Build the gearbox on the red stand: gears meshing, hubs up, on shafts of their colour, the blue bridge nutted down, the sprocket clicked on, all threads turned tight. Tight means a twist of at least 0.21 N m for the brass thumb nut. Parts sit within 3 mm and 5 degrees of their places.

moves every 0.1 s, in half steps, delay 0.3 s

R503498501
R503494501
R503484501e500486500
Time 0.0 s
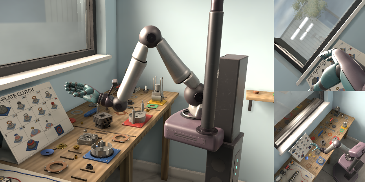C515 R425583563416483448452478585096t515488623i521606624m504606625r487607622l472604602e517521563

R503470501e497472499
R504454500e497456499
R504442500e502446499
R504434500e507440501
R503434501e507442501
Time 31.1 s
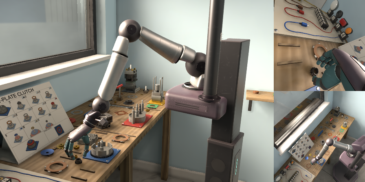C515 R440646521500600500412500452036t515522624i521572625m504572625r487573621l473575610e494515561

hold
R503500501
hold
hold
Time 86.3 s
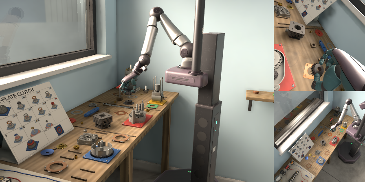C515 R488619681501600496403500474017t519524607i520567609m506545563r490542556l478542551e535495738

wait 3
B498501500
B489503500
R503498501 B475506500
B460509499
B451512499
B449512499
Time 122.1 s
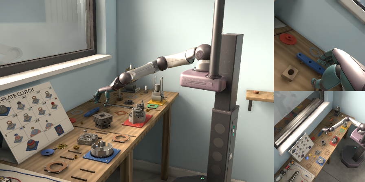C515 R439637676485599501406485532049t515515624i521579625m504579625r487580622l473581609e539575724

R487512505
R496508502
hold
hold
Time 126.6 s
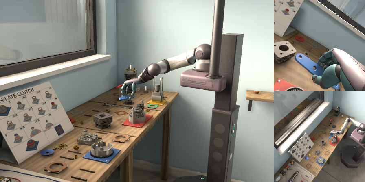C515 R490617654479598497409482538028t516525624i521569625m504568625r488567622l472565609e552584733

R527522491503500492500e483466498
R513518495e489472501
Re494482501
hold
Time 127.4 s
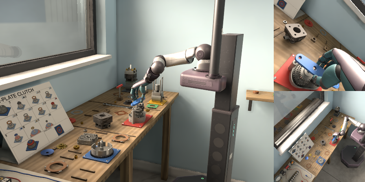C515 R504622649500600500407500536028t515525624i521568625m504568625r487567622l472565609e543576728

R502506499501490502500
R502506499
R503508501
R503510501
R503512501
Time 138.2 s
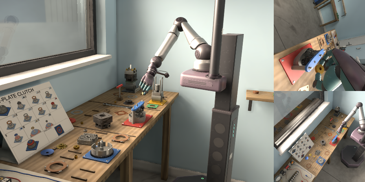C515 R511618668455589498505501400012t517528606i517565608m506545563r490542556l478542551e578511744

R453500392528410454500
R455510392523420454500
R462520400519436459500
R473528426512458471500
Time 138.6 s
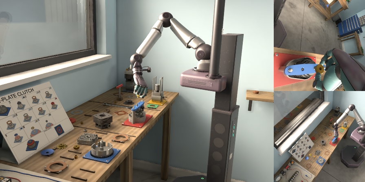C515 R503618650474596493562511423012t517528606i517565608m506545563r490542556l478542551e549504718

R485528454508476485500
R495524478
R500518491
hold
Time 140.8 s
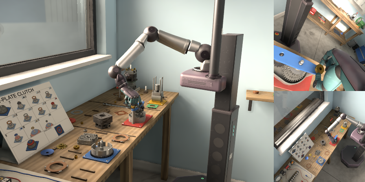C515 R497629632501600501583500445012t517528606i517565608m506545563r490542556l478542551e525524691

R498500505498642501500
R498500505500644500500
R499500507500644500500
R501500506500644500500
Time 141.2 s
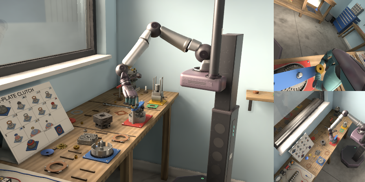C515 R497629632502600501536500407012t518528606i517565608m506545563r490543556l478542551e531518700

R501500506501642502500e507472474
R501500506501642502500
R503500505501642502500
R503500505501642502500
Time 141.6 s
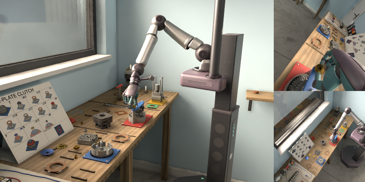C515 R497629633502600499450500413013t518528606i517565608m506545563r490543556l478542551e537508704

R503502505503642501500
R503502505502642499500e462532405
R505502504502644499500
R505502504502644499500
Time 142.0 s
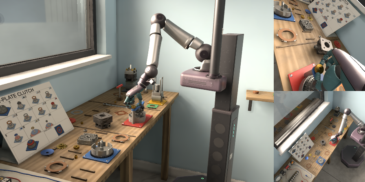C515 R497629633501600498402500482013t518527606i517565608m506545563r490543556l478542551e535506694

R505502502502644499500
R504502500502642499500e468564451
R503502501500642500500
R503502501500644500500
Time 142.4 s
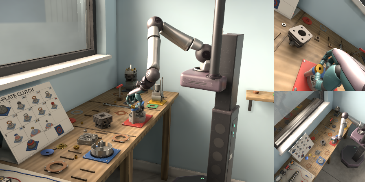C515 R498629633499600498424500565013t519527607i518564608m506545563r490543556l478542551e528512678

R503502501500644500500
R502502499500644500500
R500502500499642498500
R500502500499644498500
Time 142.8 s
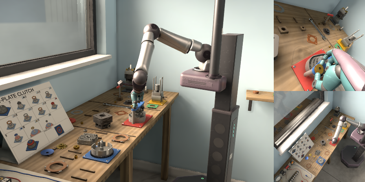C515 R498629633498600500501500600013t518527607i518564608m506545563r490543556l478542551e523522671

R498502501499644498500
R498502501500644500500
R498504501498644501500e507526600
R497504504498644501500e516542631
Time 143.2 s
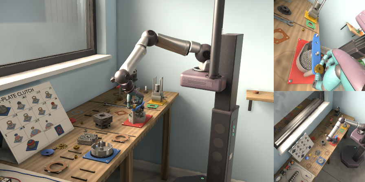C515 R498629632499600501577500564013t518527607i518564608m506545563r490543556l478542551e521531674

R497504504498644501500e532548652
R496504505498644501500e545550655
R496502505498644501500
R497502506498644501500e565496624
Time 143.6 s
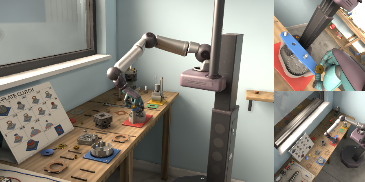C515 R498629632500600502598500481013t517527607i518564608m506545563r490543556l478542551e522536691

R497502506498640501500e562466594
R498502505499620503500
R498500505497594504500
R498500505497556504500
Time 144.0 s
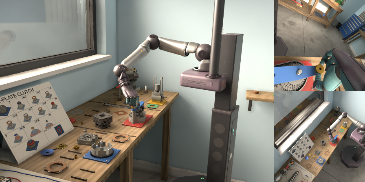C515 R497629632502600502539501408012t516528606i517565607m506545563r490543556l478542551e533538719

hold
hold
hold
hold
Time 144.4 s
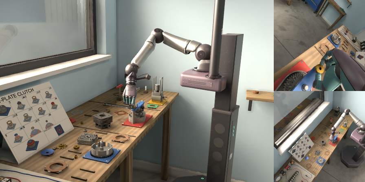C515 R497629632502600500488500401012t517528606i517565608m506545563r490543556l478542551e538529721

Rt500506498i501494498
Rt500499500i500499500
R499500503501500502500t500498500i500502500
Rt500495501i500504500
Rt500494501i500505499m500499503r500499502l500499501
Rt500496500i499505500m500499507r500497503l501498505
Ri499503500m500498507r500498506l500499503
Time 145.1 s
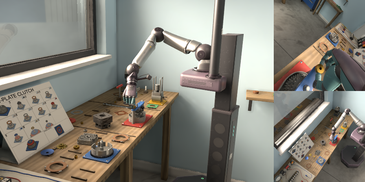C515 R497629633502600500487500401015t517527606i517567608m506545563r490543556l478542551e538528721

Ri500501500m500499507r500499504l501498506
R502496499m500500505
R502494499r500500502
R502486499500484500500r500500502
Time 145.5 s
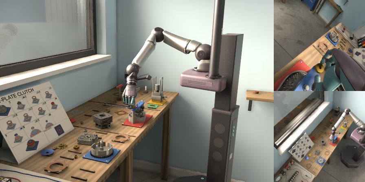C515 R497629633502600500487500401021t517522607i517572608m506543569r490540559l478540554e538528721

R504480500501458502500r500500502l500500502
R504480500501422502500m500500501r500500502
R504486500499390503500r500500502
R504494498498370501500r500500502
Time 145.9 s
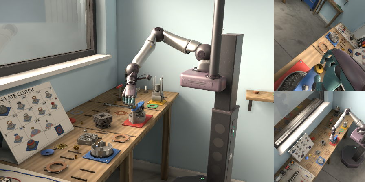C515 R496628633502600500492500400021t517522606i517572607m506543574r490540563l478539558e537530722

R505498497498360501500l501500500
R507498496500358500500
R508498498500356500500
R508498498502356499500
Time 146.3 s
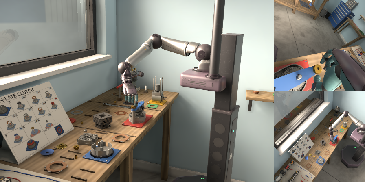C515 R497626633500600500555500416021t517522606i517572607m506543574r490540566l478539560e530543715

R506498499502356499500
R506498499503358501500
R507498501503358501500e485466406
R506498503503356501500e493448418
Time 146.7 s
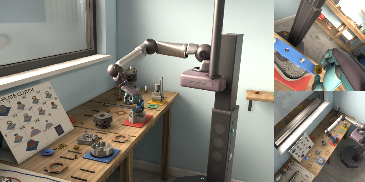C515 R497626632500600499599500489021t517522606i517572607m506543574r490540566l479539560e521546695

R504498503503356501500
R504498503503356501500
R504498503501358502500
R504498503501358502500
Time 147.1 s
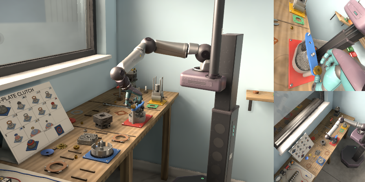C515 R498626633500600499579501561021t517522606i517572607m506543574r490540566l479539560e520541683

R505498504501358502500
R502498504502358499500
R502498504502358499500e526446554
R501498502500358500500
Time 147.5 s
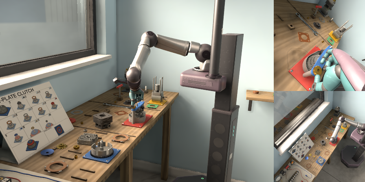C515 R498626633500600499503501600021t517522606i517572607m506543574r490540566l479539560e521532679

R502498504500358500500
R501496502498358501500
R501496502498360501500e552460599
R500498500498360501500
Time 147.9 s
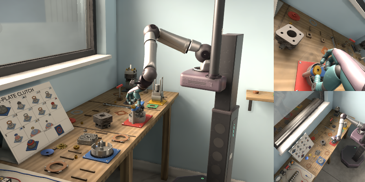C515 R498626634501600500425500566021t517522606i517572607m506543574r490540566l479539560e525522688

R500498500498362501500
R500498500498364501500
R498496501498368501500
R497496499496370502500
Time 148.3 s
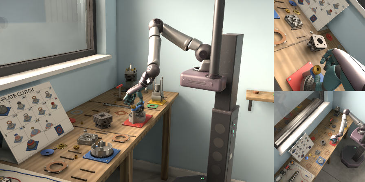C515 R497626634501600501401501485021t517522606i517572607m506543574r490540566l479539560e534513704

R496494497497366499500
R497496499497362499500
R498496501499360498500e460530437
R501500502499366498500
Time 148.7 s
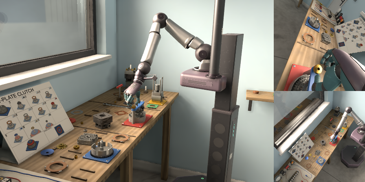C515 R497626633499600501444501417021t517522606i517572607m506543574r490540566l479539560e539504702

R500508500502388499500
R500516500502418499500
R500518500500454500500
R500514500
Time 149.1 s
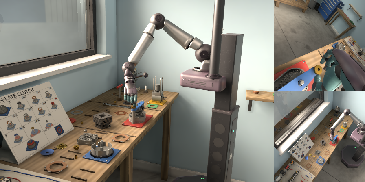C515 R497626633499600499535500406021t517522606i517572607m506543574r490540566l479539560e532510690

hold
hold
hold
Rt500503500i500498500
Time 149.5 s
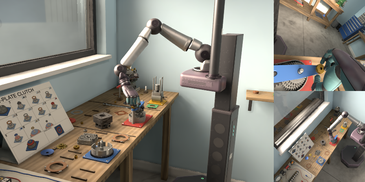C515 R497629633500600500560500420021t517522606i517572607m506543574r490540566l479539560e529514687

Rt500505500i500495500
hold
Ri500495500
Rt500502500i500501500
hold
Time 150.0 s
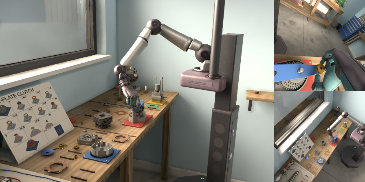C515 R497629633500600500560500420018t517524607i517570607m506543574r490540566l479539560e528514687

Rt501502500
Rt501503500
hold
Rt500501500
Rt500502498i501495498m500500498r500500499l500500499
Rt500507496i501491496m500500497r500500497l500500497
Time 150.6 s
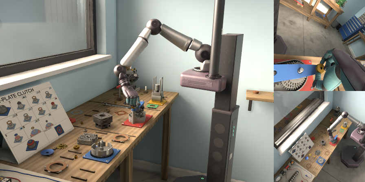C515 R497629633499600500559500420013t518529607i517570608m506543574r490540566l479539560e529514687

Rt501510495i502488495m500500497l501500497
R503498501500520500500i502490496m500500497r500500497
R501498502500550500500t501510496m500500497r500500497l501501497
R502496504500586500500i501490497m500500497e527464535
R504496503500616500500m500500497r500500497
R504498503500634500500m500500497r500501497l500500498
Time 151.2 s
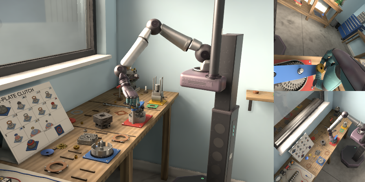C515 R497630633500600500550500413010t518530605i518567607m506544570r490540562l479539556e529513689

R502498504500640500500
R503498505500638500500m500500497r500501497l500500498
R505500506503634501500e511538578
R505500504503634501500e492558558
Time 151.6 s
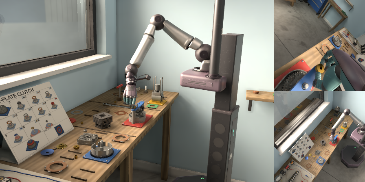C515 R497630633500600500476500403011t518529606i517566607m506544567r490541559l479540554e536507698

R505498504501636502500t501511496m500501498r500501499l500501499
R504498503501640502500
R504498503501642502500
R504500503503642501500m500501499r499501499l500501499e442550406
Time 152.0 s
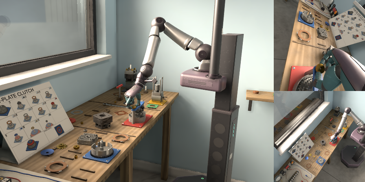C515 R497630633501600500417501444010t518530606i517566607m506544564r490541557l479540552e537512708

R503500501503642501500
R503498501503642501500e454560407
R503498501503642501500
R503500501504644498500
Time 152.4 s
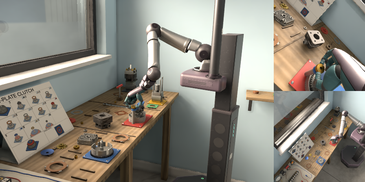C515 R498630633501600499404501527011t518530606i517566607m506545563r490542556l478541551e529521700

R502500499502644499500
R502500499502642499500e484544447
R500500500502642499500
R500500500502642499500
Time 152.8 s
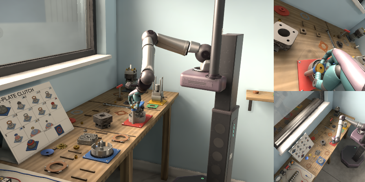C515 R498630632500600499469501595011t518529606i517566607m506545562r490542556l478542551e521534683

R498500501500644500500
R498500501498644501500
R498500501498644501500
R497500504500644500500
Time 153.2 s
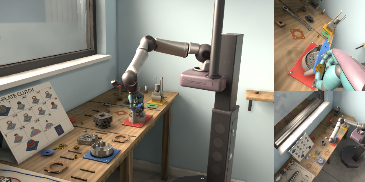C515 R498630632500600500543500590011t518529606i517566607m506545562r490542556l478542551e519539679

R497500504500642500500
R497500504498644501500e523522605
R497500504498644501500
R498500505498644501500
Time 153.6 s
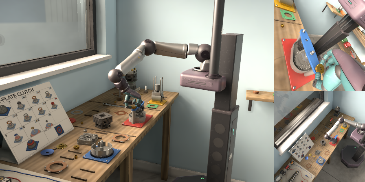C515 R498630632500600500597500524012t518529606i517566607m506545562r490542556l478542551e519546686

R498500505498644501500
R498500505499632503500
R498498505499608503500
R500498504499574503500
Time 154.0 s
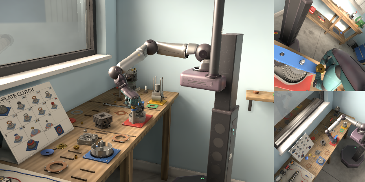C515 R497630632501600501574500433012t517529606i517566607m506545562r490542556l478542551e527547711

R499500503497540504500
R499500503
R499500503499504503500
hold
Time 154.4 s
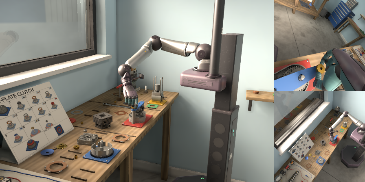C515 R497630633501600500531500405012t517529606i517566607m506545562r490542556l478542551e534541721

hold
R499498503t501506498i501495498
Rt499500500i500499500
Rt500497500i500502500
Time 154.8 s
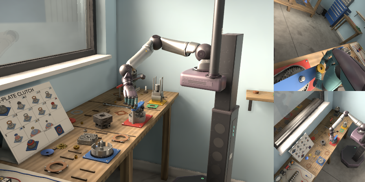C515 R497630633500600500529500404011t517530606i517567607m506545562r490542556l478542551e534541722

Rt499495500i499503500
Rt499495501i499504499
Rt499497500
hold
Rt500499499m500499503r500499502l500499502
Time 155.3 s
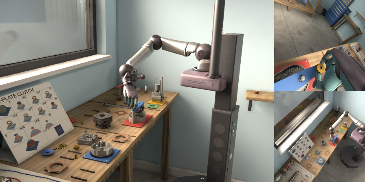C515 R497630633500600500529500404018t516525606i517571608m506545562r490542556l478542551e534541722

R504496500t500498500i500499501m500498507r500499503l500499503
R504494500t501498500m500498508r500498507l501498506
R502486499500484500500m500499507l501499504
R504480498500456500500m500500505l500500503
R503480496500422500500r500500502l500500502
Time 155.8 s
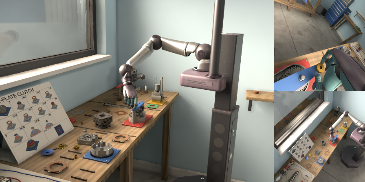C515 R497630633500600500529500404020t516524606i517572607m506544565r490541557l478541552e534541722

R505488497500390500500r500500502
R505494497500370500500m500500501
R507498496502360499500r500500502l501500501
R507498496502356499500l501500501
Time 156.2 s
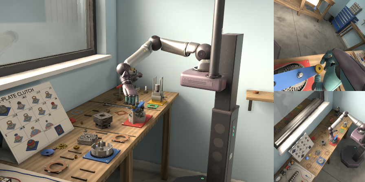C515 R497627633500600500550500413020t517522606i517571608m506543573r490540563l478540557e532543718

R506498499503356501500
R507498501503356501500
R505498502503358501500l500499501e486462404
R505498502503356501500
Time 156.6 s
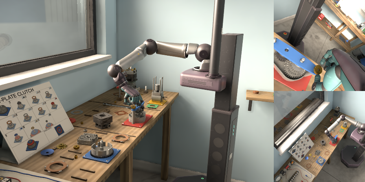C515 R497627632500600499599500489020t517522606i517571608m506543574r490540565l479540559e521546694

R504496503503356501500
R505496504503356501500
R505498504503358501500
R503498505501358502500
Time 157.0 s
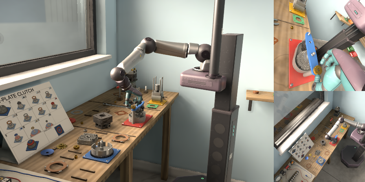C515 R498627632500600499579501561020t517522606i517571608m506543574r490540566l478539560e519542683

R502498504501358502500
R502498504500358500500
R502498504502358499500
R502498504501358502500
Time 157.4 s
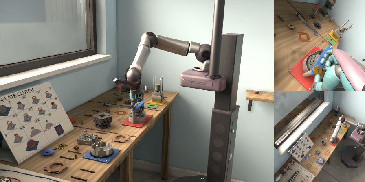C515 R498627633500600499503501600020t517522606i517571608m506543574r490540566l478539560e521532680

R502498504501358502500e538448582
R501498502500358500500
R501498502500358500500
R500498500498360501500e556462590
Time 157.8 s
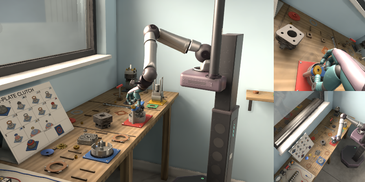C515 R497627633500600500425500566020t517522606i517571608m506543574r490540566l478539560e525522688

R500498500498362501500
R498498501498364501500
R497496499498366501500
R497496499497364499500
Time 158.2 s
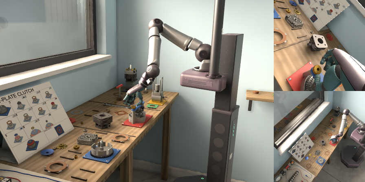C515 R497627633501600501401501485020t517522606i517571608m506543574r490540566l478539560e534513703

R496494497497362499500
R497494499497360499500
R498496501499360498500e459534443
R501502502499368498500
